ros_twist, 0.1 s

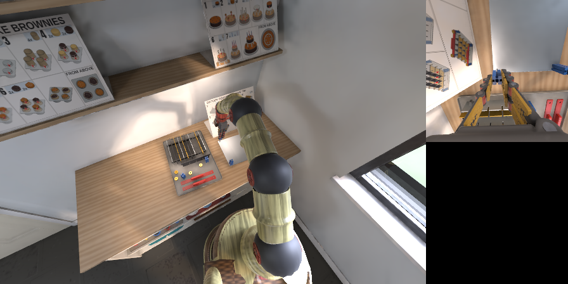R 752 62 920, 0 0 -100, -96 -27 0, 21. Base. Camera 53 186 1866, 56 -5 -83, -9 -100 0

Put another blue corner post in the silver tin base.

twist: {linear: {x: 0.003, y: 0.000, z: -0.090}, angular: {x: 0.00, y: 0.00, z: 0.00}}
gripper: {position: 0.011}
cmd_vel: {linear: {x: 0.000, y: 0.000}, angular: {z: 0.00}}
